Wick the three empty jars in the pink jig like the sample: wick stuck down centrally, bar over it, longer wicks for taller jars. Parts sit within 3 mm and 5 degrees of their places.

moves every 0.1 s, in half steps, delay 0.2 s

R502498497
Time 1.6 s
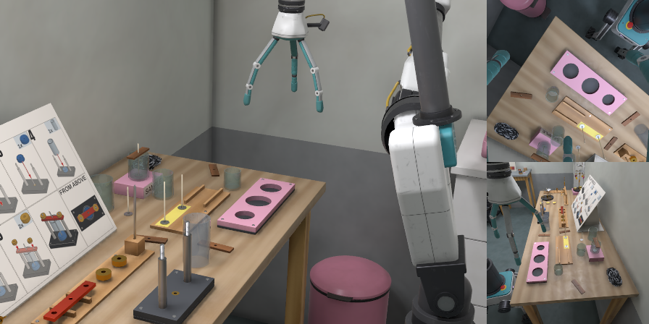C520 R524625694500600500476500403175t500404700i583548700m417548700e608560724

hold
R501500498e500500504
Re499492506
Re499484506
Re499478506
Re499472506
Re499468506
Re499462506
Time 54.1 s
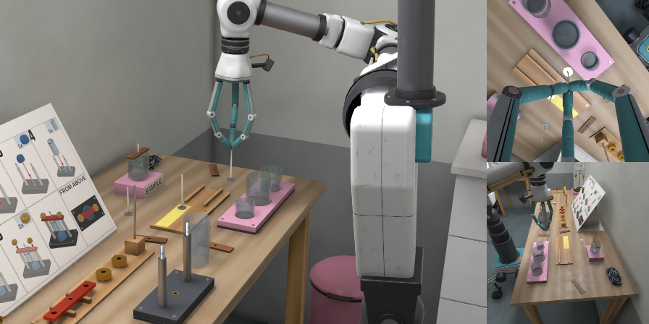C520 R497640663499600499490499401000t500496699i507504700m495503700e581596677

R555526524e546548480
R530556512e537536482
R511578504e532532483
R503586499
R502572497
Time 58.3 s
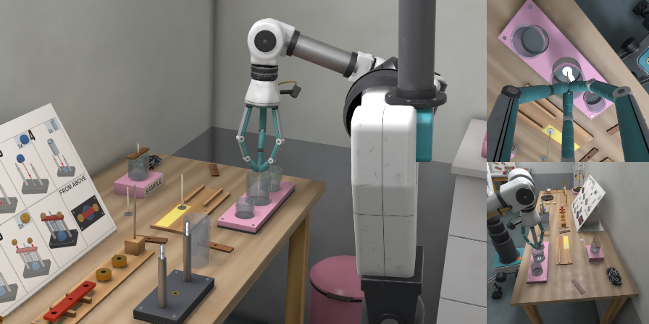C520 R509659670498600494490494401000t500495699i506504699m495503700e595612670

Rt500499500i501500500m499500500
Rt500498500i501501500m499501500
Rt500498500i501501500m498501500
Rt500497500i502501500m498501500
Rt500494500i505502500m494503500
hold
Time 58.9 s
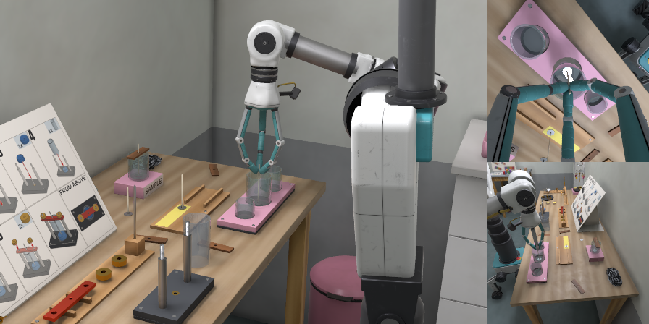C520 R509660670498600494490494401003t500493699i508505700m493504700e595612670

Rt500496500i502501499
hold
Rm500500499
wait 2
R502486497
R501472498
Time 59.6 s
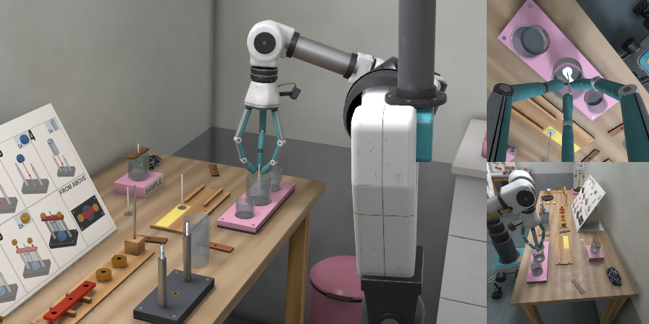C520 R509660670498600494490494401014t500487699i512507699m488507699e595612670

R495454497
R485446494t500499500
R456454489
R425472483503500499500
R397490479505500498500
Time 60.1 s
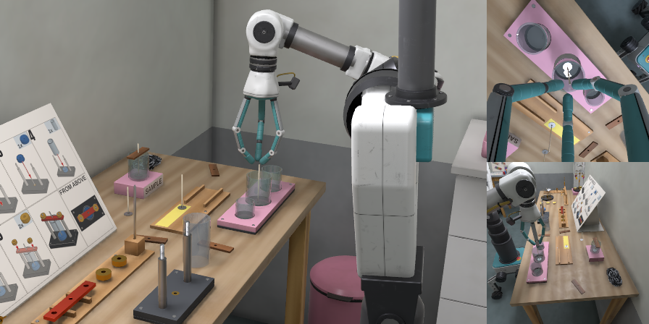C520 R506652669498600494490494401014t500486699i512507699m488507699e591608673

R383502476505500498500
R377508475
R377512475504500500500e384386511
R381514475504500500500e383406501
R394516478504500500500e389428493
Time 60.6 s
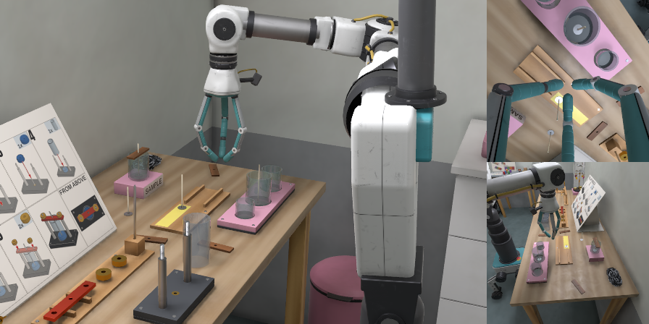C520 R482652666500600498490498401014t500486699i512507699m488507699e570582678

R421518481
R452518487
R481512494
hold
R501500498
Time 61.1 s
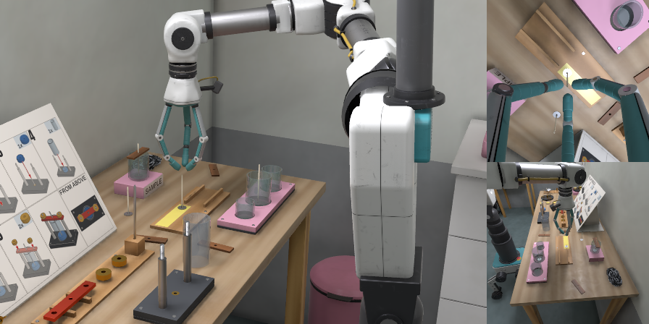C520 R466656662501600500490500401014t500486699i512507699m488507699e553571677

hold
hold
R502506497
R502514497
R502524497
R502526497
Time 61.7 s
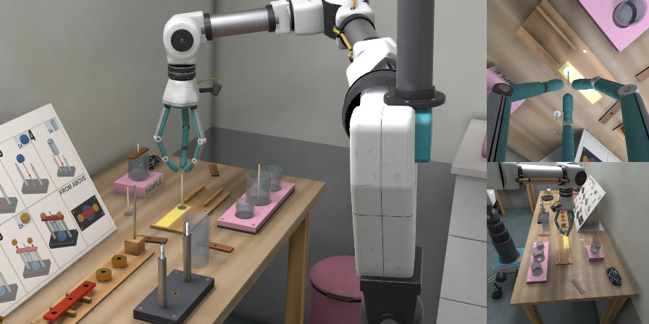C520 R466657662500600500490500401014t500486699i512507699m488507699e553572677

R502526497
R501522498
R501514498
hold
hold
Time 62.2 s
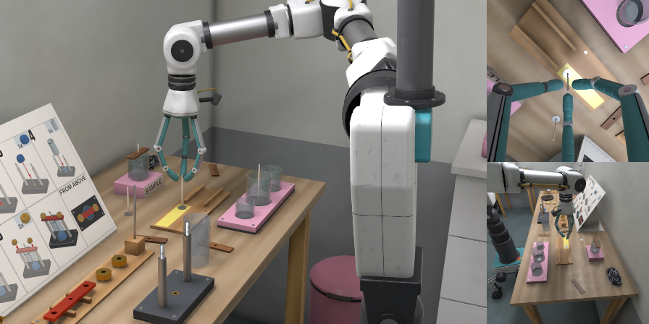C520 R466663662500600499490500401014t500486699i512507699m488507699e552573677

Rt500503500i499499500m502499500
Rt500505500i497498500m504498500
hold
Rt500505500i497498500m504498500
Rt500505500i497498500m504498500
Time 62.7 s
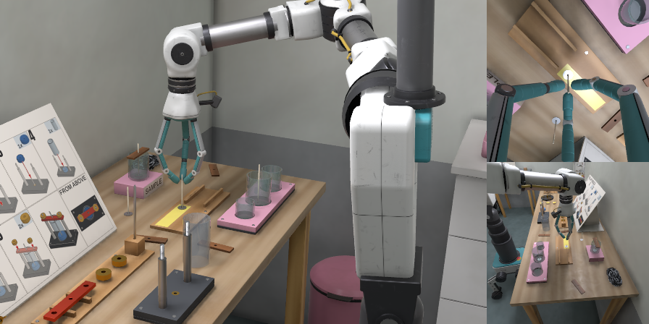C520 R466664662500600500490500401007t500490699i509505699m491505699e552573677

Rt500505500i497498500m504498500
Rt500504500i496498500m504498500
Rt500501500i499500500m501499500
Rt500504498i495497497m505496497
Ri495497497
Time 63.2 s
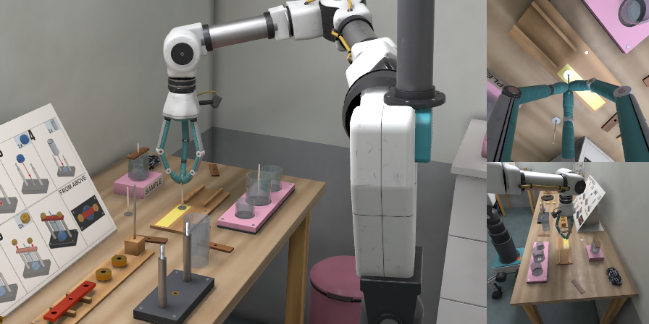C520 R466664662500600500490500401000t500495700i507504700m495504700e552573677

Rt500505498i494496498m506496498
Rm506498499
hold
Ri494497498m506498498
hold
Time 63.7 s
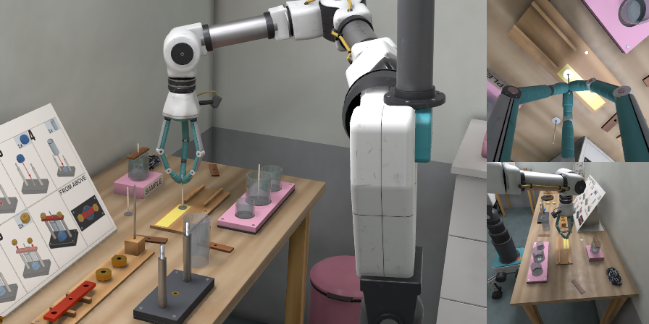C520 R466664662500600499490500401000t500496699i507503700m495503700e552573677

hold
R504484497
R509470500
R532452513
R560444529
R590448543
R611458552
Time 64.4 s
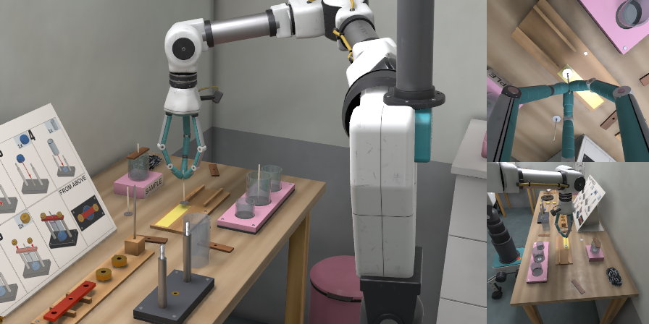C520 R468659664500600500490500401000t500496699i507504700m495503700e558574678

R618466559
R620470560
R621470558e591612480
R621470558e579604473
R621472558e579582468
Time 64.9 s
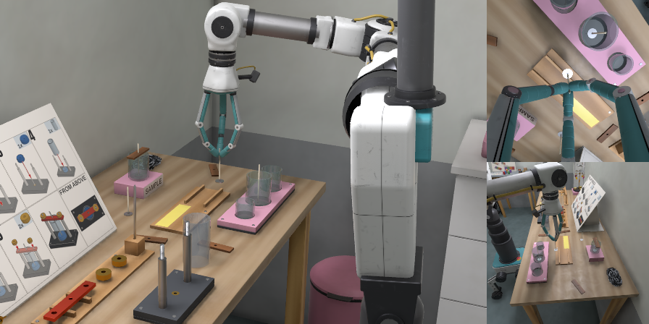C520 R491650676499600499490499401000t500496699i507504700m495503700e581596677

R614478554e572554469
R591498542e563528473
R563522530t500503499i493498497m507497497e554512477
R535552515e542502482
R515574506
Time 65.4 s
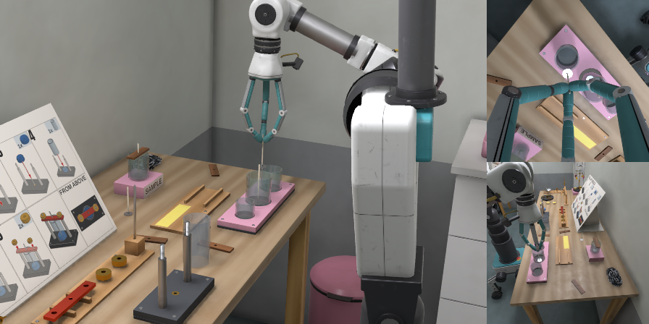C520 R514647688499600499490499401000t500496699i507504700m495503700e596608671

R505572498
R501556498
R501530498
hold
hold
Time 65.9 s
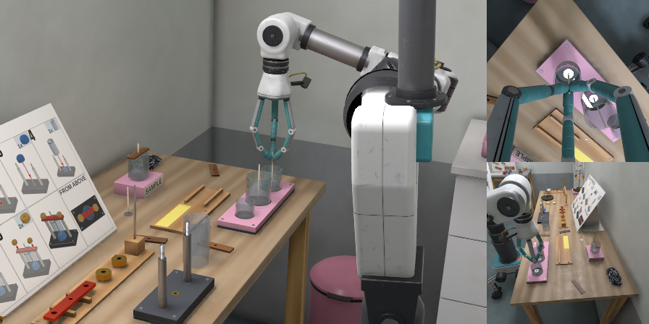C520 R517661689500600499490499401000t500496699i507504699m496503700e601609668

hold
hold
R501500498498500503500i494496498
R500502500494500506500
R502504501
R502504501
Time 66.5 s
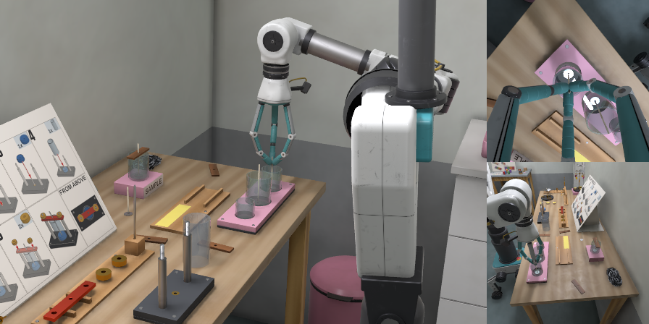C520 R517662689499600498490498401000t500496699i507504699m496503699e601610668

R501504498
R502504497
R502504497
R502504497
hold
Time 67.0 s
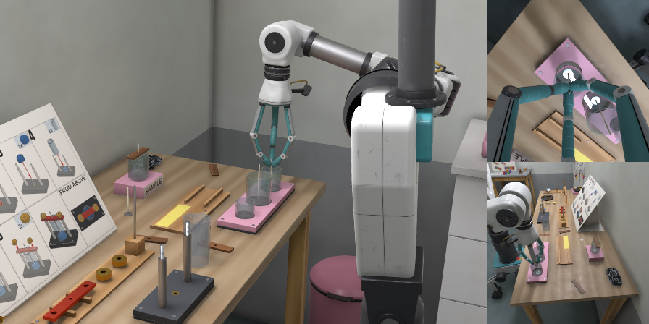C520 R517663690498600497490497401000t500495699i507503699m496503699e602611668

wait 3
R501498498
R501494498
R501492498
R502490497
R502490497
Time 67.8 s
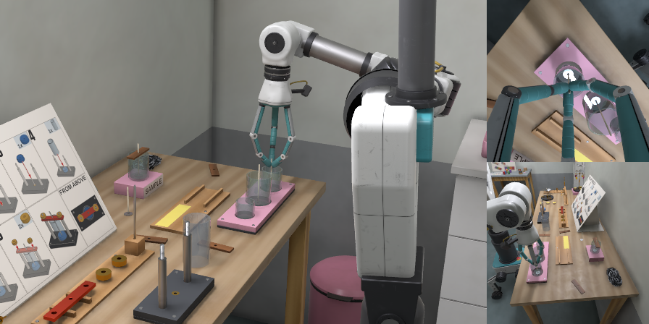C520 R516663690498600497490497401000t500495699i507503699m496503699e602611668

Ri492497497m506498498
hold
hold
hold
hold
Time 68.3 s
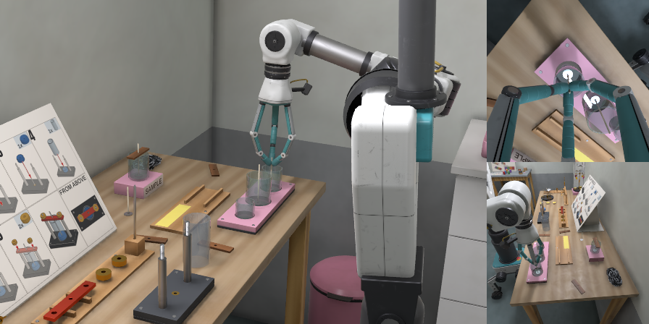C520 R517662690498600497490497401000t500496699i507504699m496503700e602611668

hold
hold
R502500497
R504504497t500502500i494498498m505498498
Rt500501500i498499500m502499500
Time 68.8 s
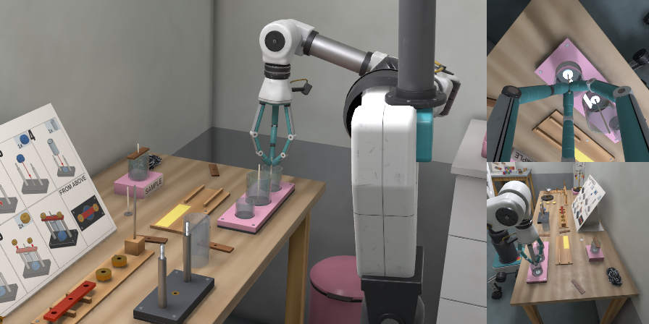C520 R517663690498600497490497401000t500496699i507504699m496503700e602611668

Rt500499500i501500500m499500500
Ri501501500m499501500
Rt500498500i502501500m499501500
R502498497t500497500i502501500m498501500
Rt500494500i505503500m495503500
Rt500494500i503502500
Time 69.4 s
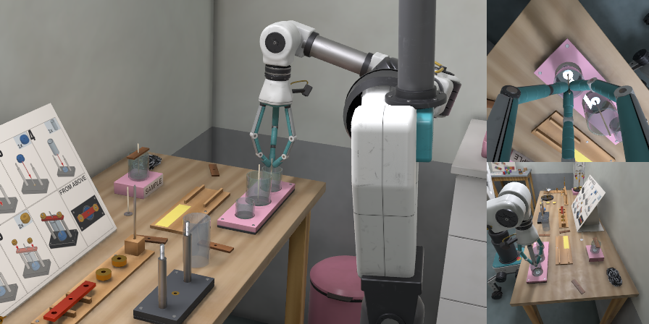C520 R517663690498600497490497401004t500493700i509505700m493504700e602611668

hold
hold
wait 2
R501486498
R499472497
R496454495
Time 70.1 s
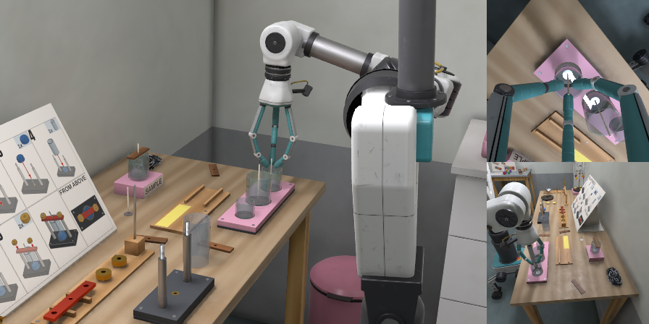C520 R517663690498600497490497401014t500487700i512507700m489507700e602611668

R487444490t500499500m499500500
R461452480
R430468470
R403488460
R388498454
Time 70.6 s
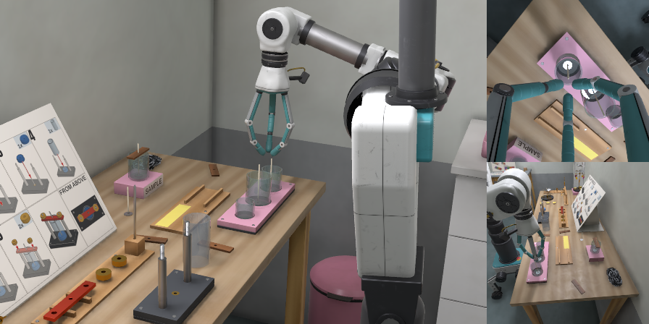C520 R511654687498600497490497401015t500486700i512507700m488507700e596607671

R383504451503500499500
R382506448
R382508448
R382508448
R382508448
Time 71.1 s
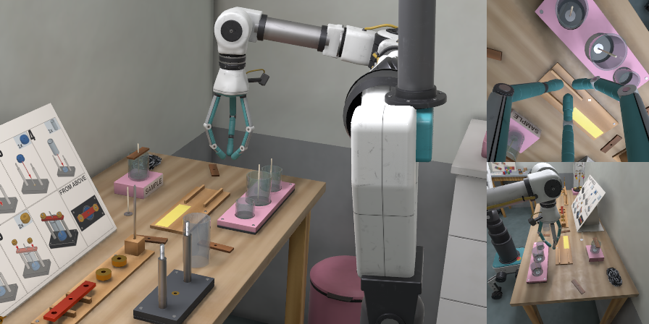C520 R486655678499600498490498401015t500486700i512507700m488507700e576589678

R381506450500500500500
R381508450e373428486
R381506450502500501500e375436479
R384508449e373440469
R386506450e375446461
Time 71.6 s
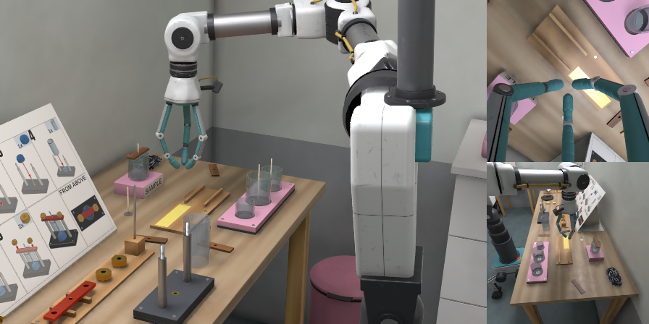C520 R461658667500600499490499401015t500486700i512507700m488507700e549572677

R391508453502500501500e380460456
R402512457e388472454
R429516467e419486464
R456516480
R481510489
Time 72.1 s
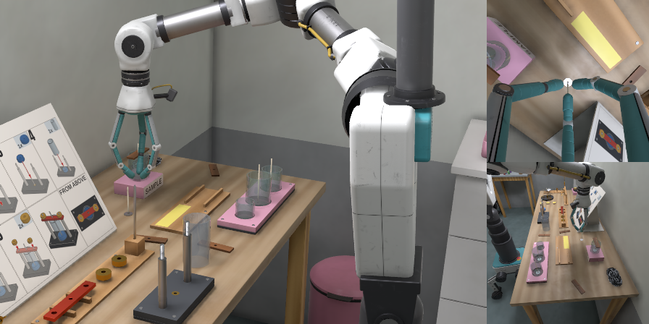C520 R438661658501600500490500401015t500486700i512507700m488507700e523562667

hold
hold
hold
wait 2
R503506499
R505514498
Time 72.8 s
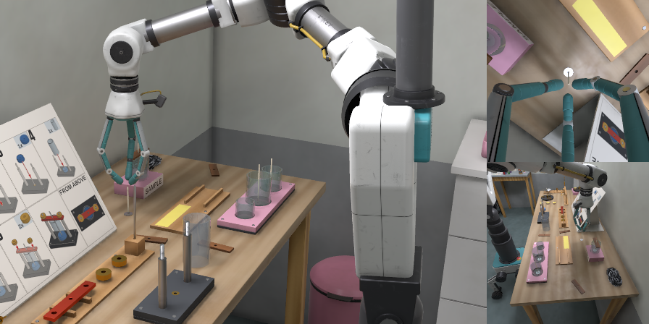C520 R436662657500600500490500401015t500486700i512507700m488507700e521562666

R505524498
R504526497e492506498
R502526497e487504495
R502522497e489504496
R501514498e490504497
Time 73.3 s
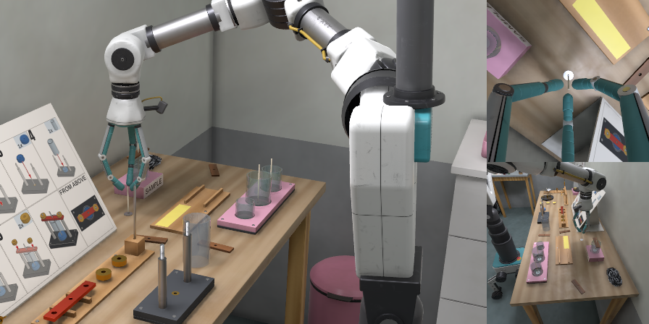C520 R436667657500600500490500401015t500486700i512507700m488507700e520563666

hold
hold
Rt500503500i497498500m503498500
Rt500505500i495497500m505497500
Rt500505500i495497500m505497500
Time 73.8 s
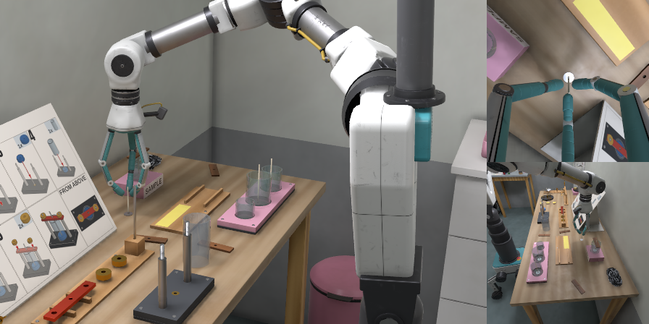C520 R436670657500600500490500401014t500487700i511507700m488507700e519563665

Rt500505500i495497500m505497500
Rt500505500i495497500m505497500
Rt500505500
Rt500503499i496498498m504497498
Rt500504497i494496496m507496496
